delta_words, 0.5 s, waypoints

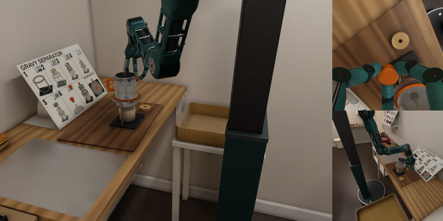R -133 412 1196, -1 100 1, 20 1 -98, 24, tips 0 -20 152, 18 10 152, -18 11 151. Base. Camera 589, 0 44 90, 100 -1 0

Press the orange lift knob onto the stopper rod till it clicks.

R left 19 up 91 near 66 ccw 3 close 14t500525486i468482477m531483479 B499500500
